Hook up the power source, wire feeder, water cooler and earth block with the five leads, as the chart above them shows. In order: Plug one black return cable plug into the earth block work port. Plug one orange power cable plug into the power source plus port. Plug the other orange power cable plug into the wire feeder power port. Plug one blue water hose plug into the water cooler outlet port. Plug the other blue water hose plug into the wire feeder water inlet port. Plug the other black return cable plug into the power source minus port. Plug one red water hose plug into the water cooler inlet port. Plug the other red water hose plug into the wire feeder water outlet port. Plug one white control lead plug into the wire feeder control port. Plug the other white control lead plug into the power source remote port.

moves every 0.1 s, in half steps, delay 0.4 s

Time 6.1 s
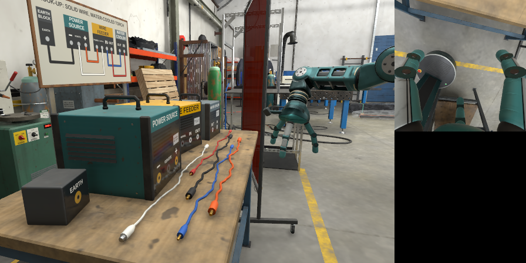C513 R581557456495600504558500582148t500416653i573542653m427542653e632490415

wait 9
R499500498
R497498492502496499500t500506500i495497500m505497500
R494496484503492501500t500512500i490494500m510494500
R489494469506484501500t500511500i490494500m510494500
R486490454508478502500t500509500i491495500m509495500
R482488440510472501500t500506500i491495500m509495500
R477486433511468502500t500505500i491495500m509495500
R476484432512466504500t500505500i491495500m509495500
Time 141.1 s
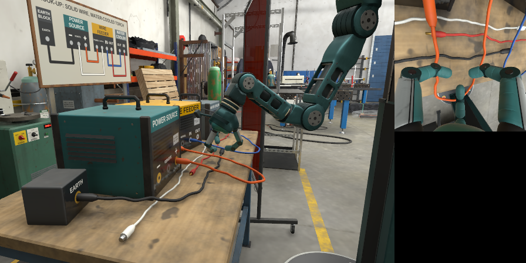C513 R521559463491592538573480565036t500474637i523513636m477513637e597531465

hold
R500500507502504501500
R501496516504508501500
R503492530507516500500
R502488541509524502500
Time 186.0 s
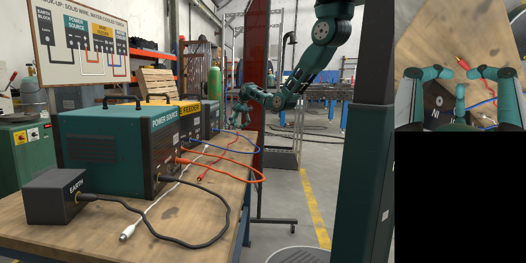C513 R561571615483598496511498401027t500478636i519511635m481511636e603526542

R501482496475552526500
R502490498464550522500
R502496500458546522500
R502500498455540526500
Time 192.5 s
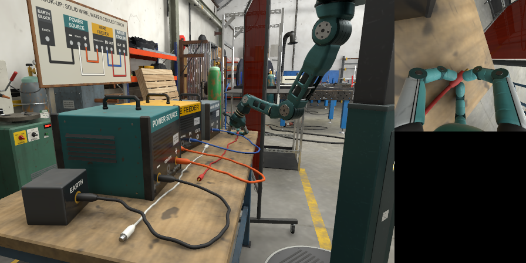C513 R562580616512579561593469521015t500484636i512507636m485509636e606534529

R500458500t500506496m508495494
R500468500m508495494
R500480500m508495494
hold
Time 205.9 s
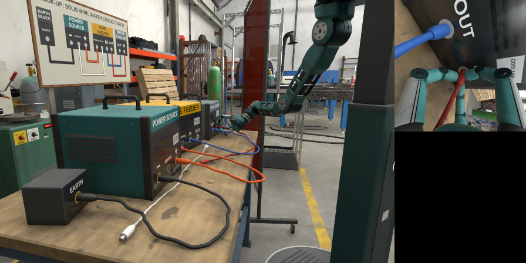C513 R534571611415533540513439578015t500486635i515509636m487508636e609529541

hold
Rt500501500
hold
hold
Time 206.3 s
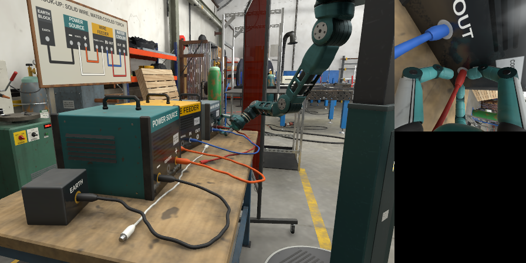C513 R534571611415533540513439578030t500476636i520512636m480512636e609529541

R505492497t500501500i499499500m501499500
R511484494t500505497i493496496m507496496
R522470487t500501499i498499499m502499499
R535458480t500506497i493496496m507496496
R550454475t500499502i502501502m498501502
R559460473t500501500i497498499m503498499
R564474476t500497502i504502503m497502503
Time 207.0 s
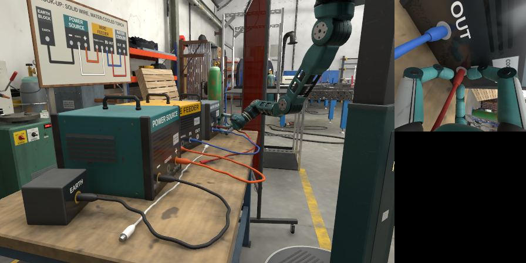C513 R535569610415533540513439578027t500478636i519511636m481511636e610530540

R559490479
R542504487
R527510492
hold
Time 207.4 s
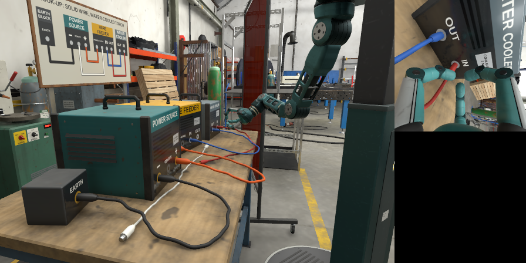C513 R545560605415534540513439578021t500481635i516509634m484509634e616534533

R504502499
hold
hold
hold
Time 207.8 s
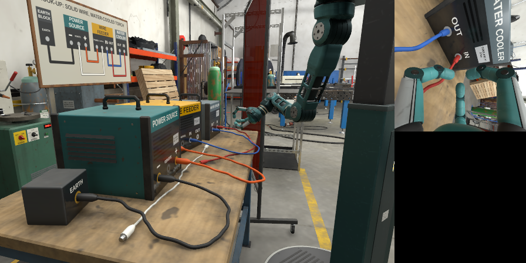C513 R555559602415533540513439578025t500479636i518510636m482510636e620537528

R500492500e500492500
R500478500e500476500
R500462500e500462500
R500450500e500458500
R500448498e500458502
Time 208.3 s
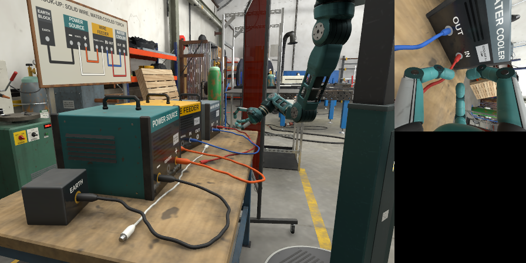C513 R556560602415533540513439578025t500479636i518511636m482510636e620537528

R500454498e500458500
R500458500e500458500
R500460500e500458502
R500460500e500458500
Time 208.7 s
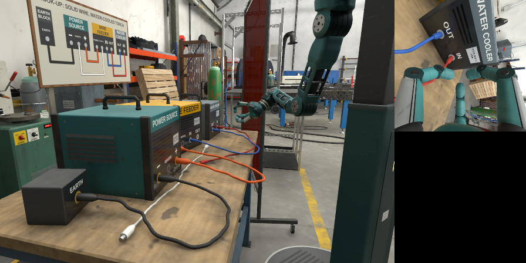C513 R556550602415533540513439578025t500479636i518511636m482510636e620530528

R500458500e500458500
R500466500e500458500
R500480500e500466500
R500494500
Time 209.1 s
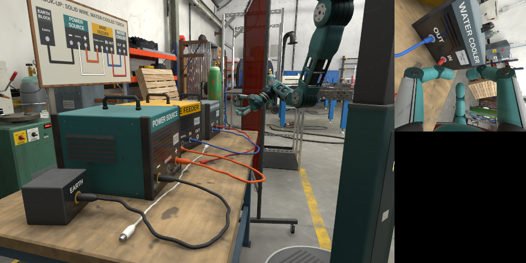C513 R556541602415533540513439578025t500479636i518511636m482510636e620521528

hold
hold
hold
hold
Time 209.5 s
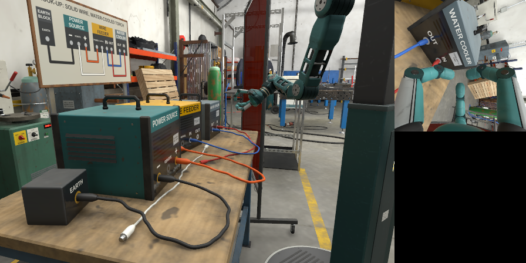C513 R556535601415533540513439578025t500479636i518511636m482510636e620512528

B500500504
B500500516
B500500534
R498500498 B500500550
R495500497 B500500559
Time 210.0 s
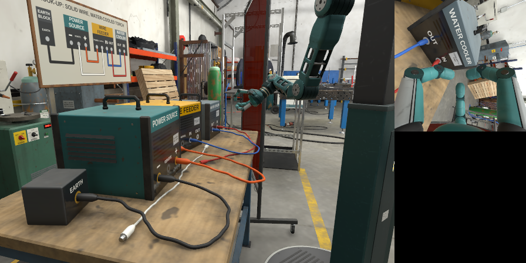C513 R556535602415533540513439578025t500479636i518511636m482510636e620512528

B500500560
B500500553
B500500539
R502498502 B500500520
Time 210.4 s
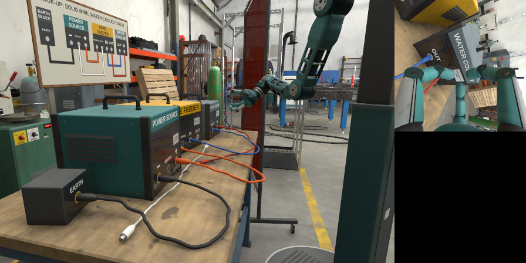C513 R542535591411533530504439579025t500479636i518511636m482510636e616512526

hold
R504500504
R502500502
hold
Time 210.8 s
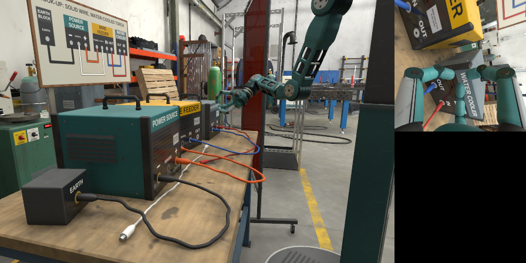C513 R527535576407533517493439579025t500479636i518511636m482510636e609512522

hold
R500506490
R501514478500500498500
R500524460498500494500
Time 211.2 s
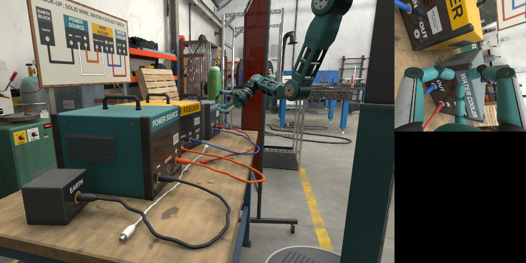C513 R527535577407533517493439579025t500479636i518511636m482510636e609512522

R498532442498500492500
R499542426498502490500
R499546414499502486500
R498542408497500480500
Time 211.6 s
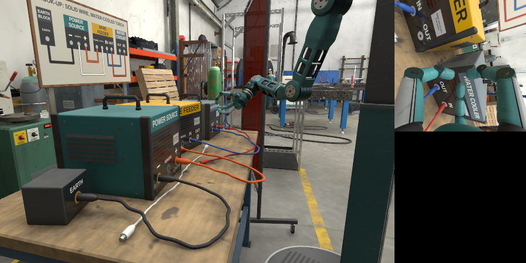C513 R527537574408534517492439579025t500479636i518511636m482510636e609513520

R498536408495500476500
R498530410493500472500
R498524410493498468500
R498522410493498466500
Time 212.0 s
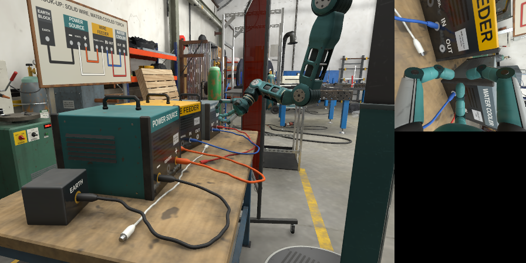C513 R527546556412544518487441580025t500479636i518511636m482510636e613516508

R498522412491500466500
R497524420491500466500
R495526428491498466500
R495528436491498464500
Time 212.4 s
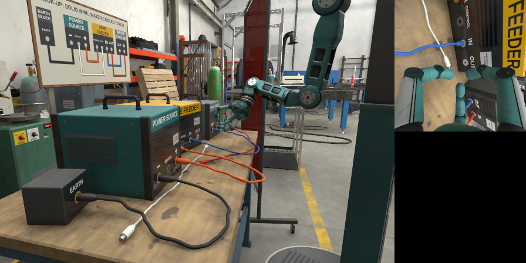C513 R527553536424563515474449582025t500479636i518511636m482510636e616518500

R496530442491498464500
R496530444491498466500
R496530446491496466500
R496526452493496470500
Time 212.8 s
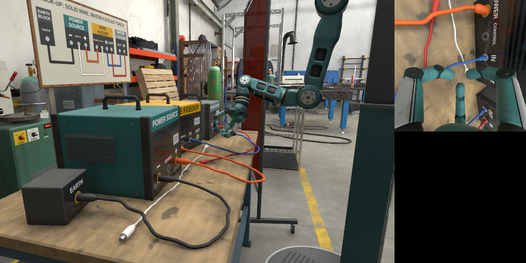C513 R527558521440579512464460585025t500479636i518511636m482510636e612517499

R498522460495498476500
R499516472495500482500
R499508484496500490500
R500504494498498496500
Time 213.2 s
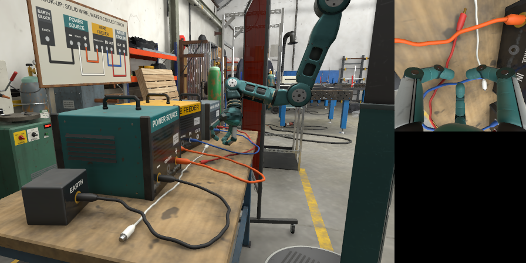C513 R526566507466594506453478586025t500479636i518511636m482510636e602515500

R500502498
hold
hold
R498510502498500496500
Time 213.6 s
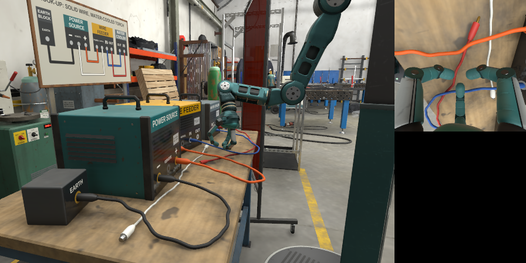C513 R526569501478597503451486586025t500479636i518511636m482510636e595513500

R496522504498498492500
R496534506498496490500
R496544506496494490500
R498544504
R498538502498498496500
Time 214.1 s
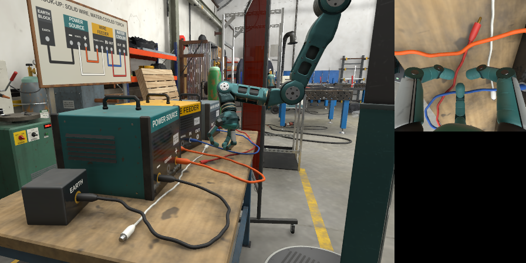C513 R526571501479598502450487586025t500479636i518511636m482510636e594513500

R500526500
R500514500
hold
hold
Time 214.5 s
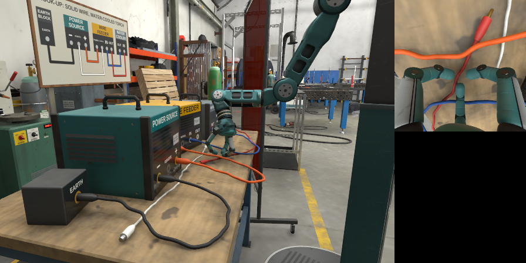C513 R526579502485599500447492584025t500479636i518511636m482510636e588510502

R500506498t500503500i498499500m500500502
Rt500505500i496498500m502499502
Rt500505501
Rt500504501i496498500m502499502
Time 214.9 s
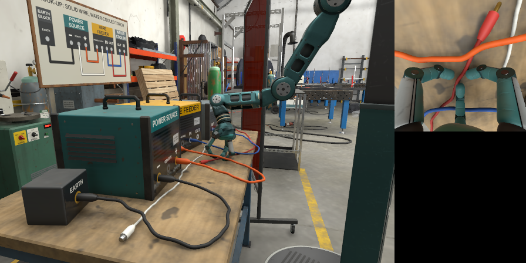C513 R525582502486599499446493584025t500479636i518511636m483510634e586509502

Rt500503501i496498500m502499502
Rt500503500i496498500m502499502
Rt500504500i496498500m502499502
Rt500504500i496497500m502499502
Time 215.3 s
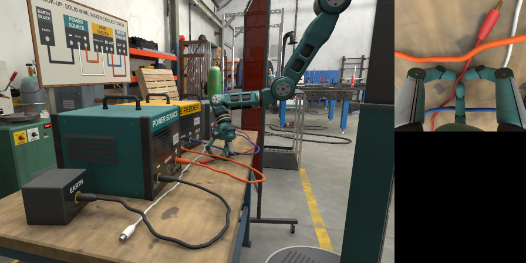C513 R525583502486599499446493584018t500483636i516509636m485509634e586509502

Rt500504500i495497500m498501502
Rt500500499i495497499
Rt500502498i496498497m502499500
Rt500506496i492495493m506496497
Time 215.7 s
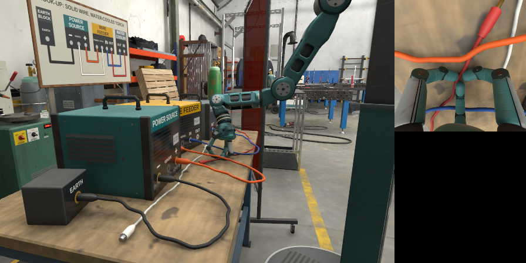C513 R525583502486599499446493584011t500487636i512507637m487507635e586509502

Rt500509495i488493491m510494494
Rt500509494i488493490m510494493
Rm509495494
R506502500500504500500i488493491
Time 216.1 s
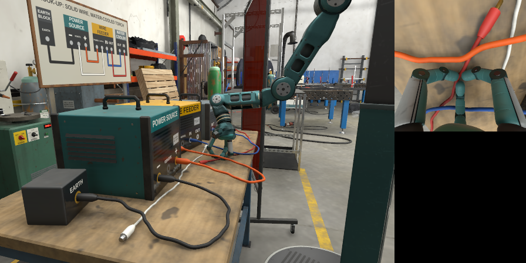C513 R525582502486599499446493584010t500487637i511506638m487508635e586509502

R510498502500508500500
R514496505500516500500
R518494507500522500500
R524494507500530500500
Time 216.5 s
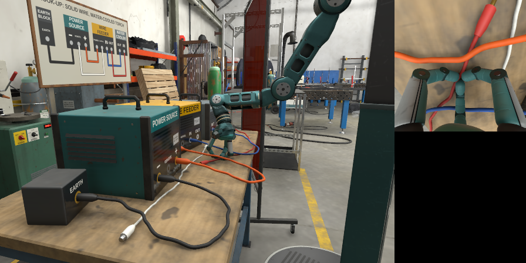C513 R525583502486599499446493584007t500488636i510506637m490506634e586509502

R526494507500534500500
R526496505500536500500
R526500505500536500500
R526502505500534500500
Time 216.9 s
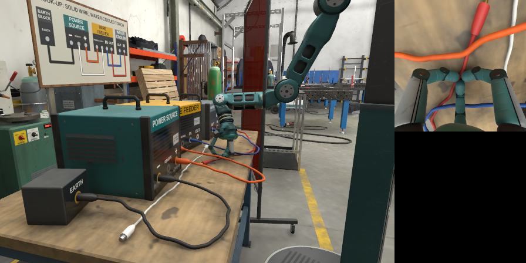C513 R528582503486599501456493590007t500488636i510506637m490506634e591512502

R524504505500534500500
R522504505500532500500
R518506503500526500500
R512506502502518500500
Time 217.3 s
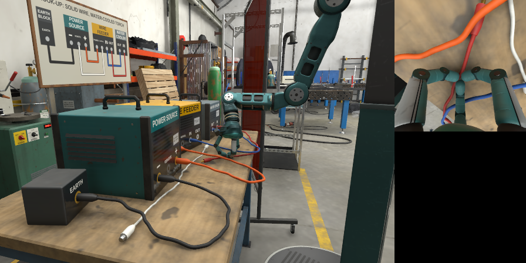C513 R534581505487599504481493598007t500488636i510506637m490506634e601515500

R506504500502510500500
R504504500500504500500t500504496i493496493m504498497
R502502500t500497499i501501497m497502500
Rt500491500i508504499m492504502
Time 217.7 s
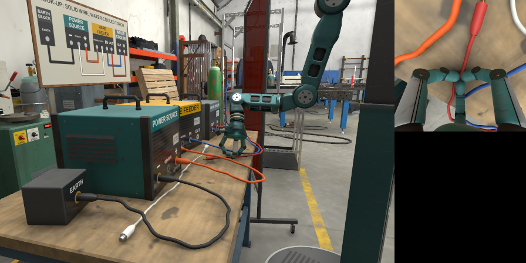C513 R538582506488599507504493600007t500488636i510506637m490506634e608517498

Rt500491501i510506501m491505503
Rt500492501i508505502m491505503
Rt500496501m493504502
hold
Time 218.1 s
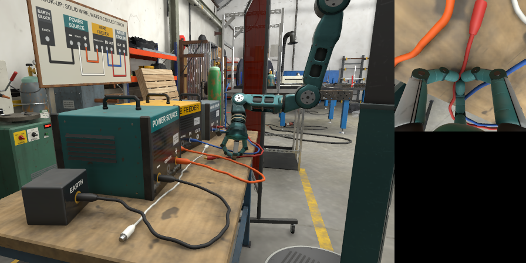C513 R539583506489599508509493599007t500487636i509505635m490506634e610517498

hold
R500502500
hold
Rt500502500i498499499m501499500
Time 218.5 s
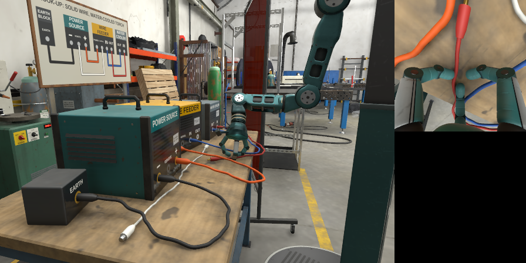C513 R539582506489599508509493599026t500478636i518511636m481511636e610517498

Rt500505498i495497497m505497497
Rt500506497i494496496m507496496
R496502500502496504500t500503499i497498498m504498498
R492502500506488508500t500497501i503501501m499501501
R488500500509480514500t500494502i506504503m495503503
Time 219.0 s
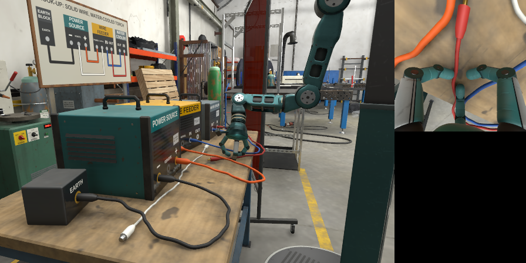C513 R539582506489599508509493599027t500479636i518510636m480512636e610517498

R484500499509474518500m495503503
R482500499509470520500t500494502i504502502
R482500499509470522500t500496502m497502502
R482500499509470522500t500496502m497502502
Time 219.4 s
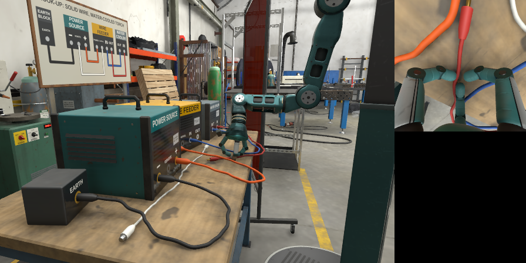C513 R538583506484598510503490599020t500482634i515509634m484509634e610517497

R480500499507472522500m497502502
R480500501505472522500t500498502m498501502
R482500501505470524500t500498502m498501502
R482500501503470524500t500499502
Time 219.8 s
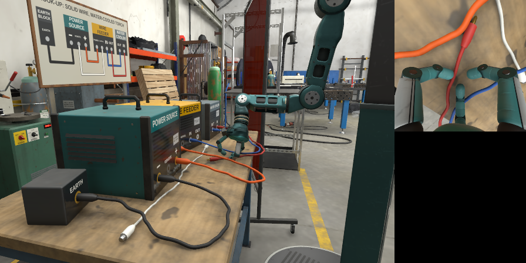C513 R534582505467594511484483597029t500477635i520511636m481511635e613517496

R482500501501472522500
R484500501501478518500t500500502m499500502
R488502502501484514500
R492502502500490508500
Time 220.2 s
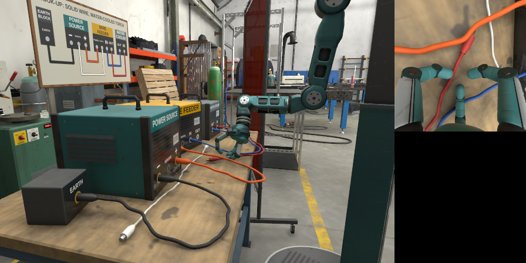C513 R530581505449586506467474591032t500475636i520512636m479512636e615518496

Rt500501500m501500500
Rt500501499
Rt500501499m501499499
Rt500501499
